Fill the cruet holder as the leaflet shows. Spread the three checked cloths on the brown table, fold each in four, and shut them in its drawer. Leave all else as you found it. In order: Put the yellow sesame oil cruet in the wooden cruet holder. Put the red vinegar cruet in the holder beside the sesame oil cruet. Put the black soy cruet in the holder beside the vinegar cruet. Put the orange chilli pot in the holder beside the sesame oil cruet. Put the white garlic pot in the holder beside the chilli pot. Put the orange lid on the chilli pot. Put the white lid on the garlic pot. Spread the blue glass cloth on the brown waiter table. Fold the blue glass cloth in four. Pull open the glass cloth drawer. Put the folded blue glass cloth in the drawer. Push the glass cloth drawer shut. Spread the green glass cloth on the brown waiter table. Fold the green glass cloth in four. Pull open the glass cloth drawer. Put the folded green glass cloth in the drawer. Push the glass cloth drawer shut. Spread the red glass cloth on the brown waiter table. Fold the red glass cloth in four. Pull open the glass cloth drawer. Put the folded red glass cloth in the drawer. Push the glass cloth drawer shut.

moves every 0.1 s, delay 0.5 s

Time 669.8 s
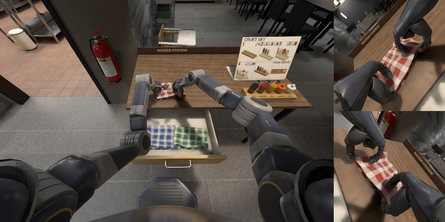C553 R516650403500600500448500585054t515512624i524581625m506582625r490540566l479539560e569584315 L480649398500600500471500404045t515483624i524423625m506423625r490460566l479461559e466608297 E500554

hold
hold
hold
hold
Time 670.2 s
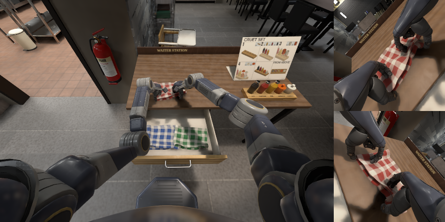C553 R516654403500600500448500585054t515512624i524581625m506582625r490540566l479539560e567586315 L480654398500600500471500404045t515483624i524423625m506423625r490460566l479461559e466609297 E500554

R500498498
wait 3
R500500498 L500500499
R500501498 L500502499
R500502498 L500503499
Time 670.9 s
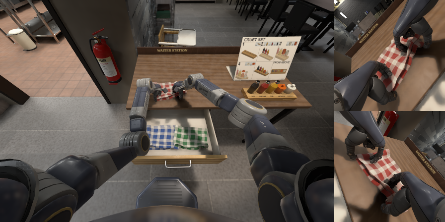C553 R516655403500600500448500585054t515512624i524581625m506582625r490540566l479539560e567586315 L480655398500600500471500404045t515483624i524423625m506423625r490460566l479461559e465609297 E500554

R499503498 L499504498
R499503498 L499504498
L499505498
R500502498 Lm501500500
L499504498
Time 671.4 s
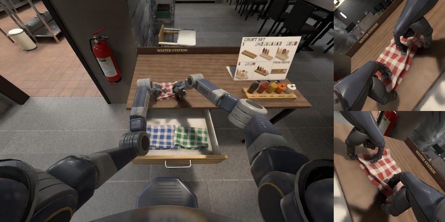C553 R516655403500600500448500585054t515512624i524581625m506582625r490540566l479539560e567587315 L480655399500600500471500404045t515483624i524423625m506423625r490460566l479461559e465609297 E500554

Rm500500501
hold
hold
hold
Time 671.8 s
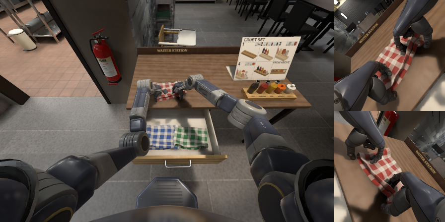C553 R516656404500600501448499585054t515512624i524581625m506581625r490540566l479539560e566587315 L480656399501600501471501404045t515483624i524423625m506423625r490460566l479461559e465609297 E500554

Rt500505500i500495500m500495500 Lt500495500i500505500m500504500
R499502499 L500504499
R499502500t500505500i500495500m500495500 L500504500i500505500m500505500
R499502500t500504500i500495500m500495500 Lt500496500i500505500m500504500
R499501499t500504500i500495500 L500504499i500505500m500504500
R499501499t500504500i500496500m500496500 Lt500497500i499505500m500504500
R500502500t500504500i500495500m500496501 L499505499t500496500i500505500m500504500
R500502500t500505500m500496501 L499506499i500506500m500504500
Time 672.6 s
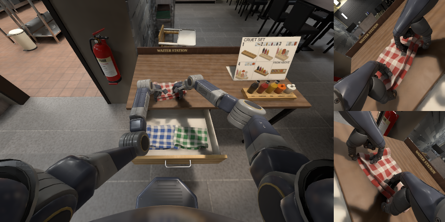C553 R516656404500600501448499585048t515515624i524578625m506578625r490540566l479539560e566587315 L480656399501600501471501404040t515480624i524425625m507425625r490460566l479461559e465609297 E500554

R499503499t500505500i500495500m500496500 L499506499t500496500i500506500m500504500
R499503499t500505500i500495500m500495500 L500506499t500495500i500506500m500505500
R500503500t500505500i500495500m500495500 L500506499i500507500
R500504500499501499500t500505500i500495500 Lt499494499i500507499m500505500
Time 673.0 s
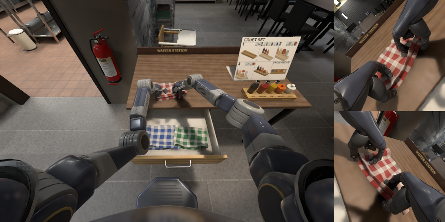C553 R515656405500600501448499585037t515520625i524572625m506573625r490540566l479539560e565587315 L481656400501600501471501404032t515477624i524429626m507430625r490460566l479461559e465609298 E500554

R500504499t500505500i500495500m500496501 L499506498t499494499i499502499m499505500
R500504499t500505500i500495500m500496501 L500506499m499505500
R500504499t500506500i500494500m500495500 Lt499495500m500505500
R500504499t499506500i500494500m500495500 L499506499t499495500i500499500m500505500
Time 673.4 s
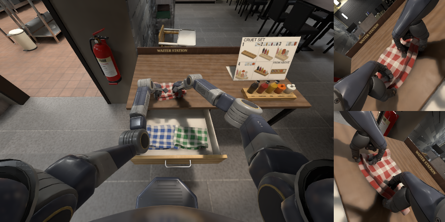C553 R515656406499600501448499585027t515526625i524567625m506568625r490540566l479539560e564587316 L481656401501600501471502404024t516474625i524435626m507435625r490460566l479461559e465608299 E500554

R500504499t499506500i500493500m500495500 L499506500t500495500i500498501m500499500
R500504499t499507499i500493499m500495500 L499505500t500494500m500498500
R500505499t500507499i500492499m500495500 Lt500493500
Rt500508499m500494500 L500505499t500492499
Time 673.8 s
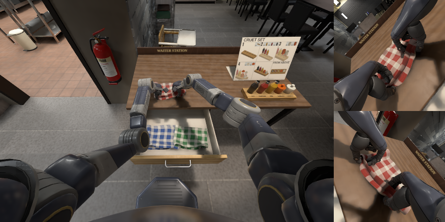C553 R514656407500600501449499586016t516531625i524562626m506564625r490540566l479539560e562586317 L481656402501600501471501404016t516470624i523438625m506440625r490460566l479461559e465607300 E500554

Rt500503499i499498499m500494500 Lt500491499
Rt500512496i498494498m500496498 Lt501489496i500502499m500503499r500500499
Rt501525491i497488496m499490495r500500498l500500498 Lt503478491i499509497m499509496r500500497l500500498
Rt503536484i495482493m499485492r500500497l500500497 Lt505469485i498516495m499515494
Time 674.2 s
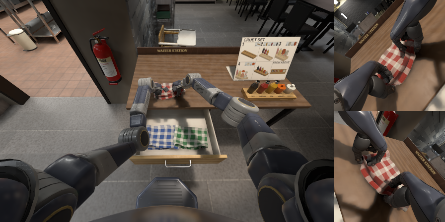C553 R514656407500600501449499586007t515536625i524556626m506559626r490540566l479539560e561586317 L481656403501600501471501404012t515467625i523438625m506440625r490460566l479461559e465606301 E500554

Rt503537481i495481491m499484491 Lt505471485i498515495m499515493r500500497l501500497
Rt503537481r500500497l501500497 Lr500500497
Rt503538481r500500497 Lr500500497l501500498
Ri496481491l501501498 Lr500500497l500500498
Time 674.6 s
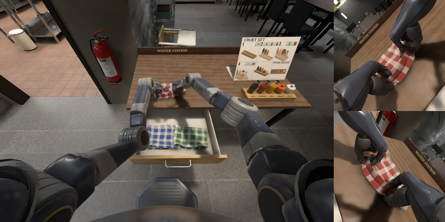C553 R514656408500600501449499586004t516536625i524554626m506556626r490540566l479539560e560586317 L481656403501600501471501404007t514461625i523438625m506440625r490460566l479461559e465606301 E500554

Rr499500497l500500498 Lr500500497l500500498
Rl500500498 Ll500500498
R502503498r500501497l500500498 L499504498r500499497l500499498
R502502498l500501498 L499502498499500501500l500499498
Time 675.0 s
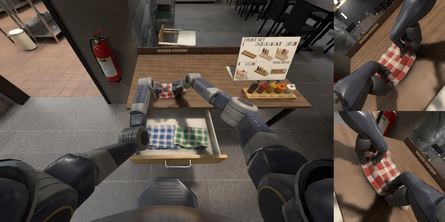C553 R514656407500600500449499586000t515538625i522553626m502554624r491540562l479539556e560586317 L481656403501600501471501404001t514457623i524441624m506442625r490460562l479460556e465606301 E500554

R502499499t504537481r500501498 L500499499
R502495499r499501499l500501499 L500495499r500499499l500499499
R502492499499499499500l500501499 L499491499
R501489499r500501499 L499488500499500501500r499499499
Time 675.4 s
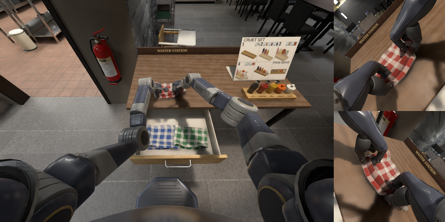C553 R514656407500600500449499586000t515538625i523553626m502554624r490540559l479539553e560586317 L481656403501600501471501404001t514457623i524441624m506442625r490460559l479460553e465606301 E500554

R500487499r500502499l500501500 L500487500r499499499
R501487500l500501500 L499487500500500500500r500498499
R500488500 L499488500
R500488500 L499488501
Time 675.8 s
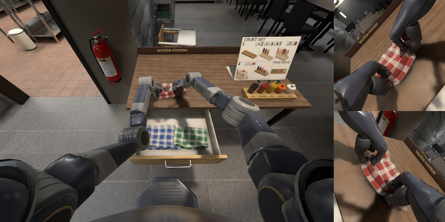C553 R514655407500600500449500586000t515539625i524553626m502554624r490541557l479540551e561585317 L481656402500600500471500404000t514457623i524441624m506442624r490459557l478459552e465606301 E500554

R500488500 L498488501
R500488500 L498488500
R500489499 L499488500
R500490499 L499490500
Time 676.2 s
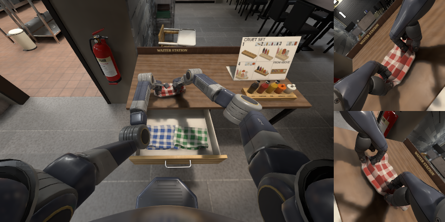C553 R514650408501600499448501585000t515539625i524553626m502554624r490543556l478542551e562583317 L481650403499600499471499404000t514457623i524441625m506442624r490457556l478459551e466605302 E500554

R500493499 L499493500
R500495499 L499496499
R500497499 L499497499
hold
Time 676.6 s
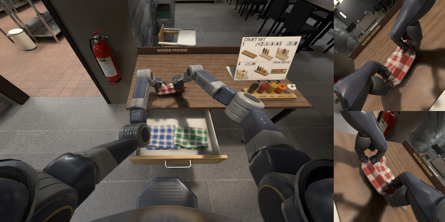C553 R514645408501600499448501585000t515539625i524553626m502554624r490543556l478542551e563581318 L481645403499600499471499404000t514457623i524441625m506442624r490457556l478459551e466603303 E500554

hold
R500496499 L499497499
R500492500 L499493501
R499487501 L498487502
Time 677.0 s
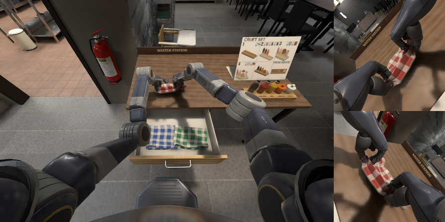C553 R514643408501600499448501585000t515539625i524553626m502554624r490543556l478542551e563580318 L481643404499600499471499404000t514457623i524441625m506442624r490457556l478459551e466602303 E500554

R498483502 L498484503
R498480502501501501500 L498481504501501500500
R498478502e499488505 L497479504
R498478501 L497478503
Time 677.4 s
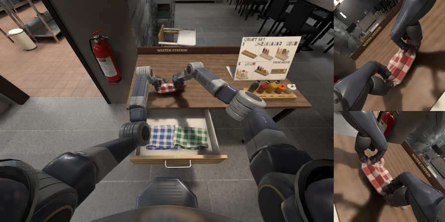C553 R514641409501600499448501585000t515539625i524553626m502554624r490543556l478542551e563580318 L481642404499600499471499404000t514457623i524441625m506442624r490457556l478459551e466602304 E500554

R498477500 L497478501500500499500
R498477498500501500500 L497478500500501499500
R497477497 L496478499
R497478495500502500500 L496478497500502500500
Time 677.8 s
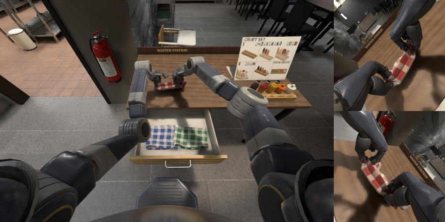C553 R514634410500600500449500586000t515539625i524553626m502554624r490543556l478542551e563577319 L480634406499600500470499405000t514457623i524441625m506442624r490457556l478459551e466599306 E500554

R497479492 L496479495
R497481490500502500500 L496480493501502500500
R496483488 L496483491
R496487486500501500500e509491499 L496487488500501500500
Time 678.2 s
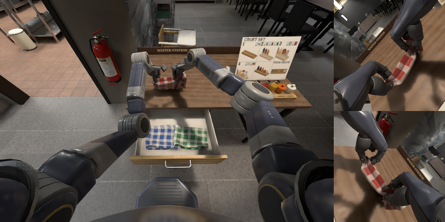C553 R513624411500600500449500586000t515539625i524553626m502554624r490543556l478542551e564572320 L479625407500600500469500405000t514457623i524441625m506442624r490457556l478459551e466596308 E500554

R496490484500501500500e510493498 L496489485499502500500
R496493481500501500500 L495492482
R496496478500501500500 L495496481500501500500
R496498477500501499500 L495498479500501500500e504511491
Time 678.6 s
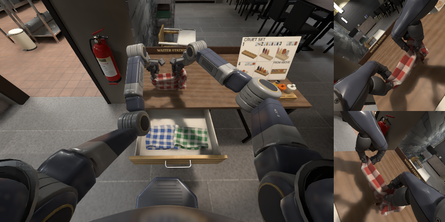C553 R511616408499600500452500588000t515539625i524553626m502554624r490543556l478542551e568568320 L477616405500600500467500406000t514457623i524441625m506442624r490457556l478459551e466594310 E500554

R495499477500501499500 L495499478
R495499477500501500500 L495500478500501500500
R496500477500501500500 L495500478500502500500
R496500477500502500500e509498496 L495499477
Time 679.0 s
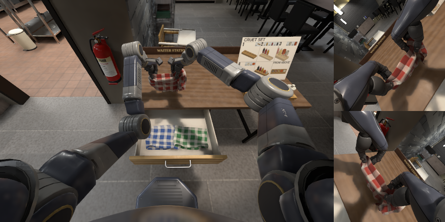C553 R509612401499600500453500588000t515539625i524553626m502554624r490543556l478542551e573566319 L476613399500600500465500406000t514457623i524441625m506442624r490457556l478459551e467596308 E500554

R496499477 L495499477499501500500
R495498477 L495500478499501500500
R495500477499501500500 L495500478500502500500
R495500477 L495500478
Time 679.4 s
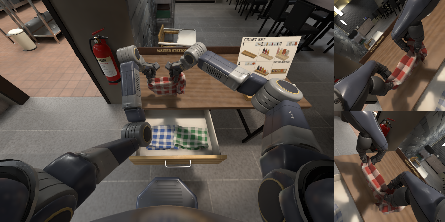C553 R507612392500600501455499589000t515539625i524553626m502554624r490543556l478542551e579566317 L474612391500600501464501407000t514457623i524441625m506442624r490457556l478459551e468602303 E500554

R496499477500501500500 L495500478499501500500
R496500478e504499498 L495501480499501500500
R496503480500501500500e502499499 L496503482500501500500
R497505483 L496506484500501500500
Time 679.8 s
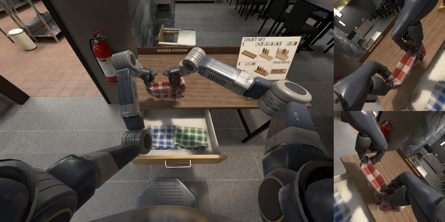C553 R506612383500600501456499590000t515539625i524553626m502554624r490543556l478542551e583566315 L472612382500600500462500407000t514457623i524441625m506442624r490457556l478459551e468607298 E500554

R497508485500501500500 L496508486500501500500
R498511487 L497511489
R498513490 L498514491
R499516493 L499517494
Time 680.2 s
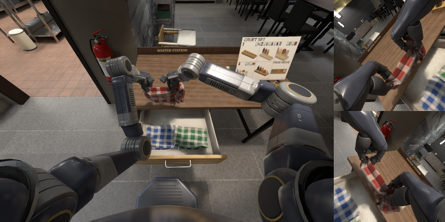C553 R504612373499600501458499591000t515539625i524553626m502554624r490543556l478542551e585567313 L470612373500600500460500408000t514457623i524441625m506442624r490457556l478459551e467611293 E500554

R499519495 L499519496
R499520496e498508499 L499520497
R500521498 L499521497
R500522498 L500522498
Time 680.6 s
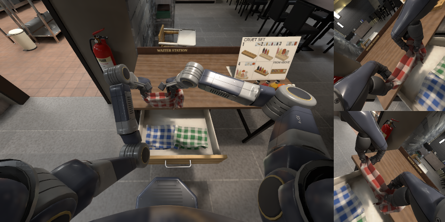C553 R502616366499600501459499591000t515539625i524553626m502554624r490543556l478542551e587569312 L468617366500600500459500409000t515457623i524441625m506442624r490457556l478459551e465616288 E500554

R500522498 L500521498
R500521498 L500521498
R500521498e497509498 L499521498e499504490
R500519498 L499518498e500502492
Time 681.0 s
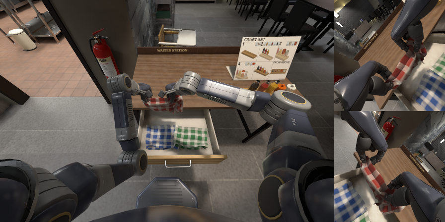C553 R502625365500600500459499591000t515539625i524553626m502554624r490543556l478542551e587573311 L468626365500600500459500409000t515457623i524441625m506442624r490457556l478459551e463620282 E500554

R500515499 L500515499
R500511498 L500511499
R500506499 L499506499
R500502499 L499502499
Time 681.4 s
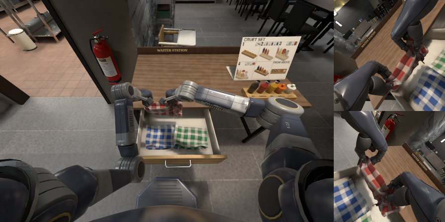C553 R502635364500600500459500591000t515539625i524553626m502554624r490543556l478542551e586579310 L468635365500600500459500409000t514457623i524441625m506442624r490457556l478459551e461623277 E500554

hold
hold
hold
hold
